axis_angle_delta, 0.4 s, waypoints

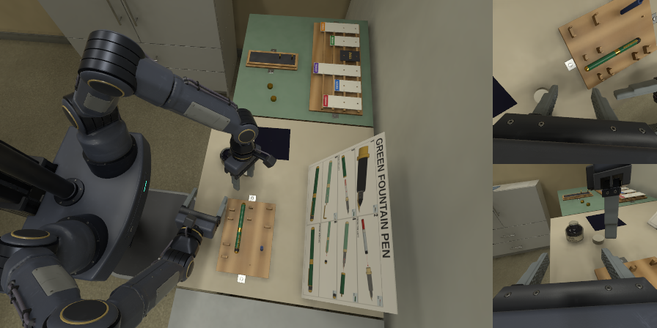R 396 46 92, 14 93 -34, 99 -15 -1, 88. L 492 114 92, 0 -28 -96, -52 -82 23, 56. Base. Camera 575 -185 895, -9 40 -91, 99 14 -4

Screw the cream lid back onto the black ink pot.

right position: 0.9 6.6 -2.0; rotation: 0.90 -0.41 0.10 2.0
left position: 0.0 6.0 -1.7; rotation: 0.55 0.13 0.82 25.6
base: 0.0 0.0 0.0
